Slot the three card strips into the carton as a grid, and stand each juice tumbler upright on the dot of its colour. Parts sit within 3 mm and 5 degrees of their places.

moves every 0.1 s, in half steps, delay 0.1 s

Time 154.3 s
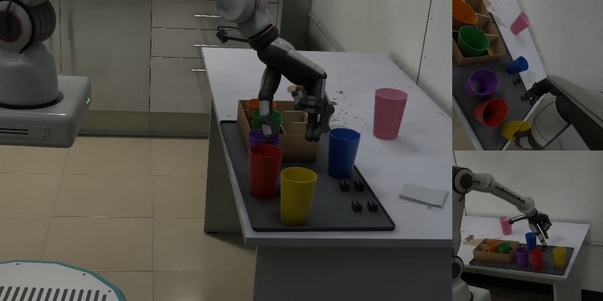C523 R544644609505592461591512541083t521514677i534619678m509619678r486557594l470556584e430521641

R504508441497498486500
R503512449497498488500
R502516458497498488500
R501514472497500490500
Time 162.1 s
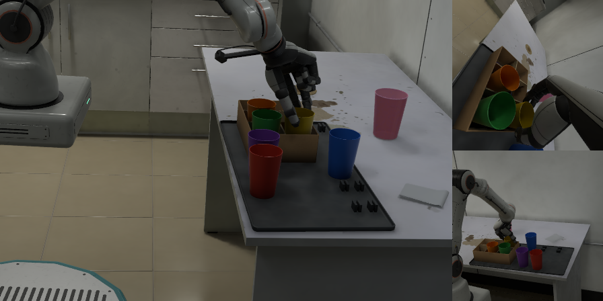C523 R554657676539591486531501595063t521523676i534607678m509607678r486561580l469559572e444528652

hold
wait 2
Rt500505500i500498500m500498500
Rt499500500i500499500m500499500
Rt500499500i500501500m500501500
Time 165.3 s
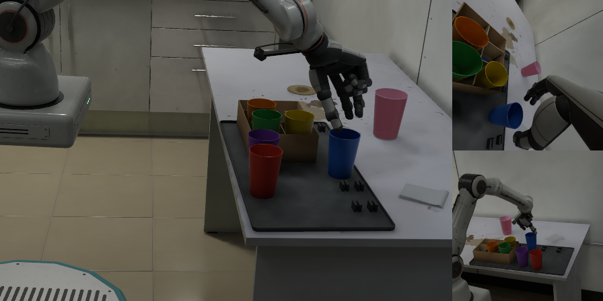C523 R578648651538590479549500587084t521514677i534619678m509619678r486557594l470555585e453535645

hold
hold
R498512500
R498526500
R498538500
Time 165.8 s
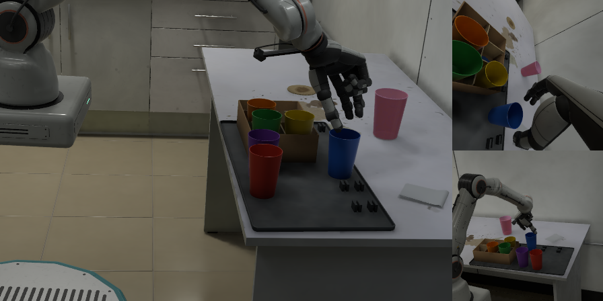C523 R578649651539590478549500587084t521514677i534619678m509619678r486557594l470555585e453535645

R498542500
R498536500
R498524500
R498512500
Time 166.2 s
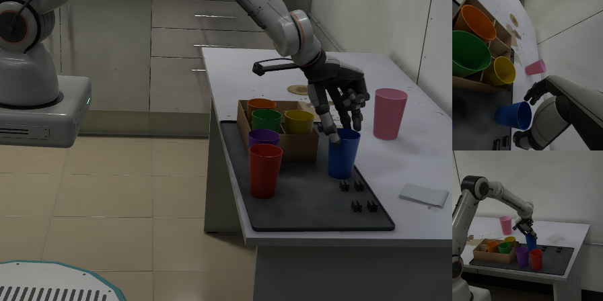C523 R578658651538590478549500587084t521514677i534619678m509619678r486557594l470555585e457538645

hold
hold
Rt500503500i500498500m500497500
Rt500509500i500492500m500491500
Rt500512500i500488500m500488500
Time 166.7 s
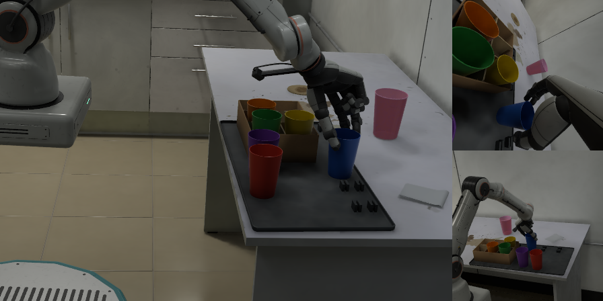C523 R578659651539590478549500587083t521514677i534618678m509618678r486557594l470555585e457539645

Rt500511500i500489500m500490500
Rt500502500i499499500m500499500r500500499l501500499
Rt500506499i499501499m500499499r500501496l501501497
Rt501509498i499499499m500497498r500500496l501501496
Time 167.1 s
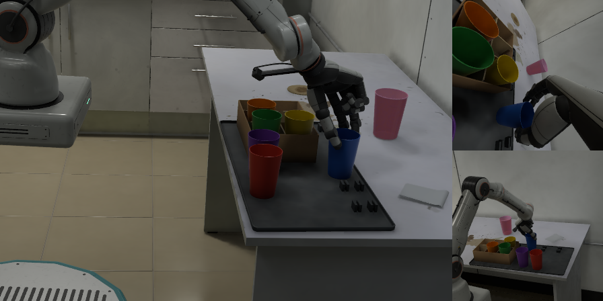C523 R578659651539590478549500587065t521522677i534608679m509609678r486557594l470555585e457539645

Rt500508499r500500496l501501496
Rt500509499i500494500m500493499r500500496l501501496
Rr500500496
Rr500501496l500501497
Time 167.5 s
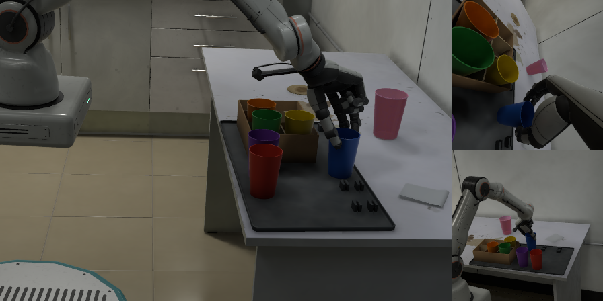C523 R578659651539590478549500587064t522524676i534609678m509610677r486557588l470557579e457539645

R498494498r499501496l500500497
R498476500r499501496l500501497
R496452500
R493422507r500501497l500501497
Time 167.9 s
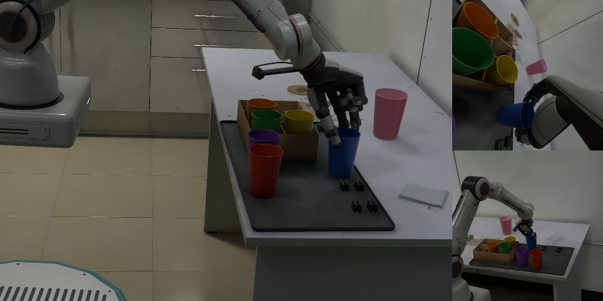C523 R578658651539590478549500587063t521524676i534608678m509609678r486558583l470558575e457538645

R488406515
R479400534500502500500r500502498l500501498
R469410551
R459428569500504502500
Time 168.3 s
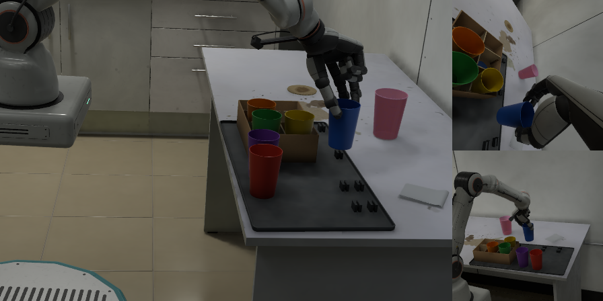C523 R576639655539589478549500587063t521524676i534608678m509609678r486559580l469559573e447530647

R450448582500504502500r499502499
R445470590500504500500
R444482596500504500500
R444490596500504502500
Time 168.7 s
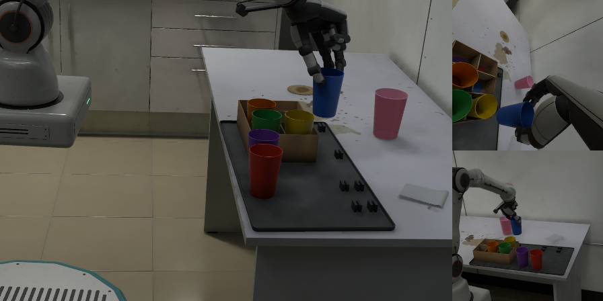C523 R566628672538589477552500586063t521524676i534608678m509609678r486561579l469559572e435523653

R445498592
R450520580500502500500
R460540564500502500500
R477548535
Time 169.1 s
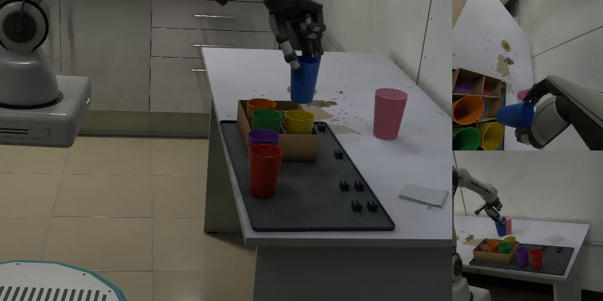C523 R554629691538589475554501584063t521524676i534608678m509609678r485561579l469559572e427520659

R493540509
R498522498
R500504498502500500500
hold
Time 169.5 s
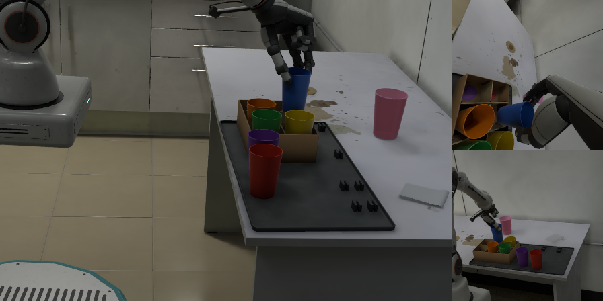C523 R552637696537589475554501584063t521524676i534608678m509609678r485561579l469559572e429521661

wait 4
R498496498
hold
hold
hold
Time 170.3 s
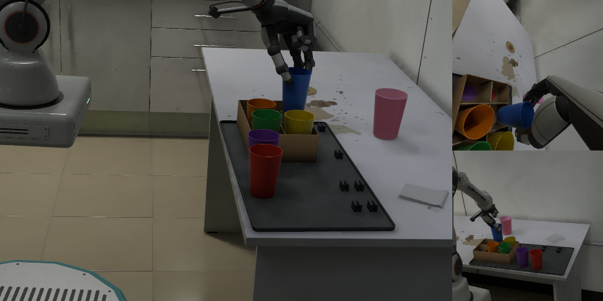C523 R552637696537590475554501584063t521524676i534608678m509609678r485561579l469559572e429521661

R496514498
R496532498
R496548498500498498500
R498550500
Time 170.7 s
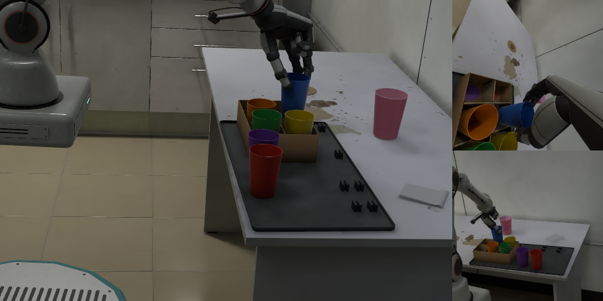C523 R552642696537590475554500584063t521524676i534608678m509609678r485561579l469559572e431521661

R498552498
R498548498
R498546498500500500500
R500534498
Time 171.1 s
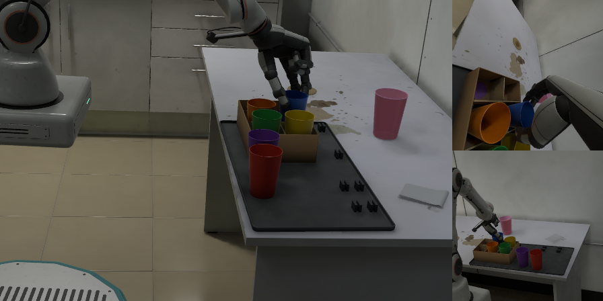C523 R551654696538589475554501584063t521524676i534608678m509609678r485561579l469559572e437525663

R498524498
R498510498
hold
hold
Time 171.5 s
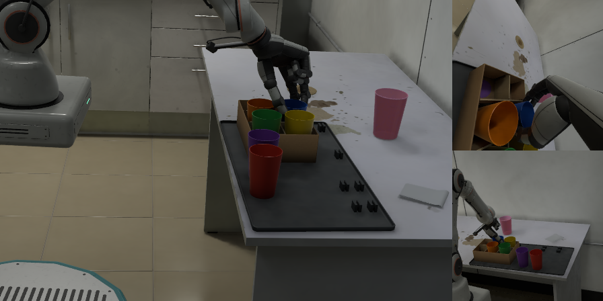C523 R551658696538589475554501584063t521524676i534608678m509609678r485561579l469559572e441527663

hold
Rt500505500i500498500m500497500
Rt500501500i500499500m500499500
Rt500499500i500501500m500501500
Rt500499500i500502500m500502500
Rt500498500i500503500m500502500
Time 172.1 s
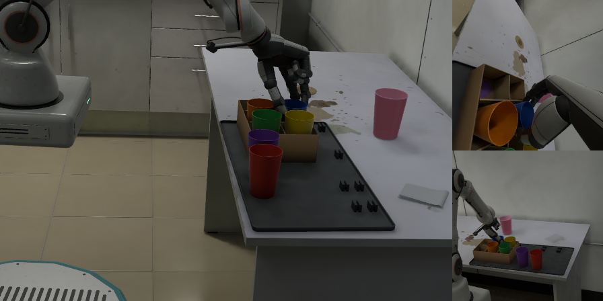C523 R551658696538589475554501584067t521522676i534610678m509610678r485561579l469559572e441527663

Rt500498500i500503500m500503500
Rt500493500i500507500m500506500r500498505l501498504
Rt500495500l500498504
Rr500497509l501497508
Rr500499506l500499505
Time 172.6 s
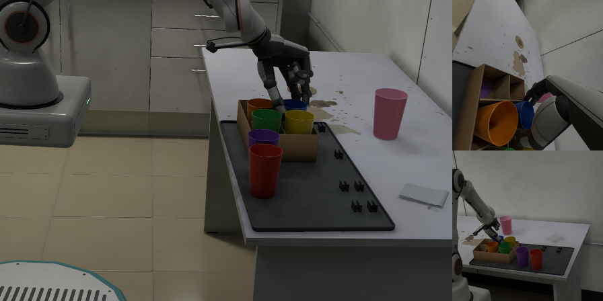C523 R551658696538589475554501584079t521516677i534617678m509616678r486559584l469557576e441527663

Rr500500505l501500504
Rr500500503l501500502
Rr500500503l501500502
Rr500500503l500500502
Rr500499502l500500502
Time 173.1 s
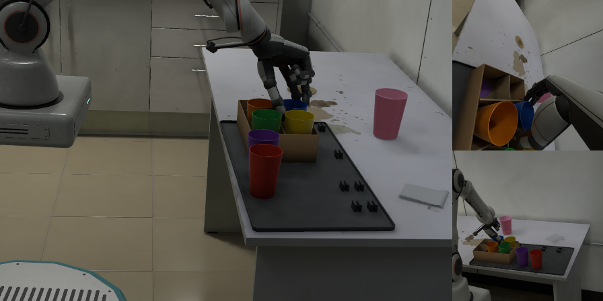C523 R551658696538589475554501584080t521516677i534617678m509617678r486558592l469556582e441527663

R498488498r500499502
R498468496500502500500l501499501
R495456488502504502500t500498500i500502500m500502500
R492456479502508504500
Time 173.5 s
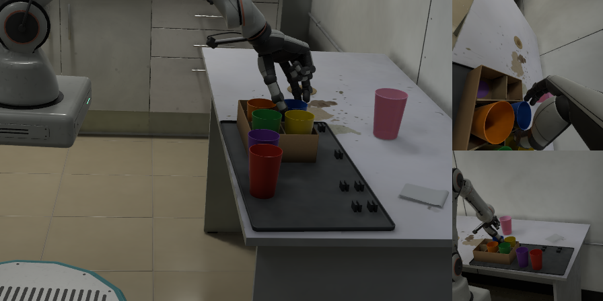C523 R551654696537589475555500584080t521516677i534617678m509617678r486557594l469556584e439526663

R491462471503510506500
R493464469505512506500
R489468457505516508500
R483474437505522512500
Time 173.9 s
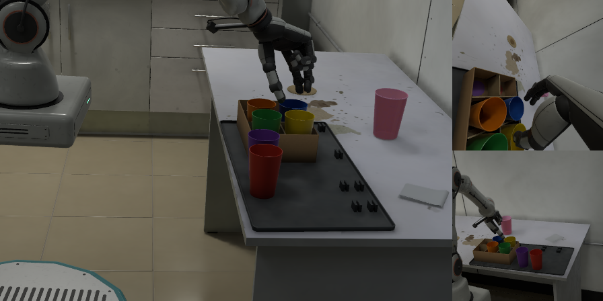C523 R550646690532591475561500579083t521514676i534619678m509619678r486557594l470555584e433522660

R482482419505528514500
R479490410503534512500
R478496406499536510500
R478500408497534508500
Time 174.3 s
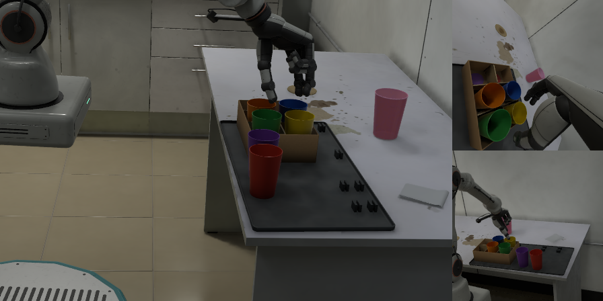C523 R545643673519594473576503564083t521514676i534619678m509619678r486557594l470555584e428520656

R479500414495532507500
R480500422490528503500
R480500428488526501500
R481500434490524499500
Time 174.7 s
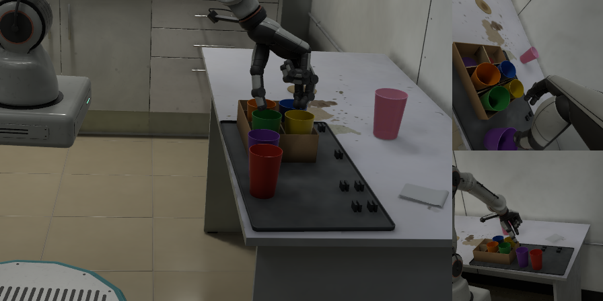C523 R540643655508594467589508546083t521514676i534619678m509619678r486557594l470555584e424518654

R483500437490524499500
R484502441488522499500
R484502443487522495500
R484502445487520493500
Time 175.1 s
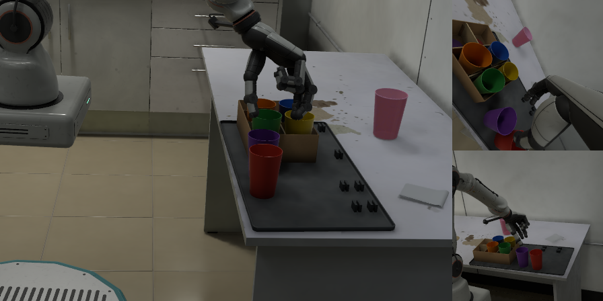C523 R537643641503591459595510529083t521514676i534619678m509619678r486557594l470555584e422518653

R484502445487520493500
R484504447485520493500
R482510446485522492500
R484512447485520490500
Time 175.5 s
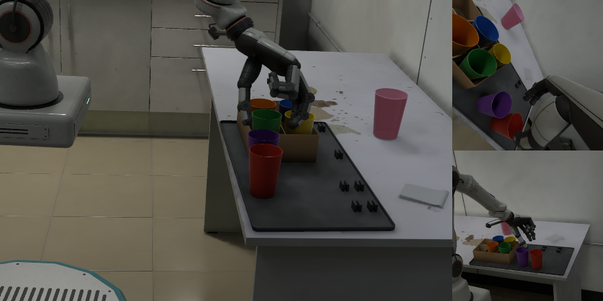C523 R533644629501587451599506513083t521514676i534619678m509619678r486557594l470555584e421517652

R488516459487516489500
R491518473489512493500
R495512486494506497500
hold
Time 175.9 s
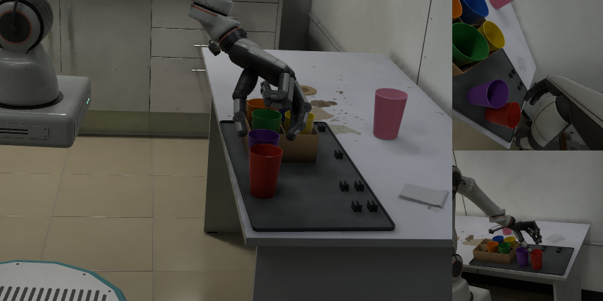C523 R531648621500583445600501502083t521514676i534619678m509619678r486557594l470555584e424518652

hold
hold
R498500500
R498502500
R498512500
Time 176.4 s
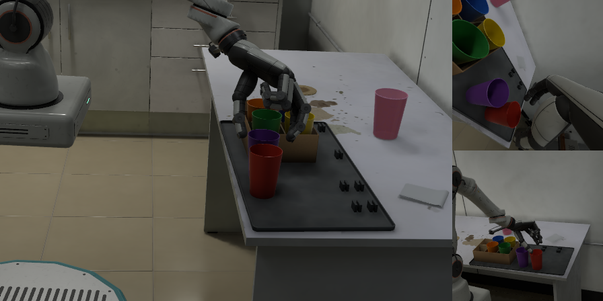C523 R531648621501583444600500502083t521514676i534619678m509619678r486557594l470555584e424518652

R498526500
R498538500
R498542500
R498536500
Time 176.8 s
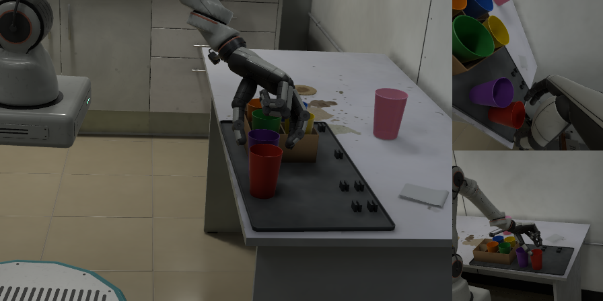C523 R531653621500583444600501501083t521514676i534619678m509619678r486557594l470555584e428520652

R498526500
R498512500
hold
hold
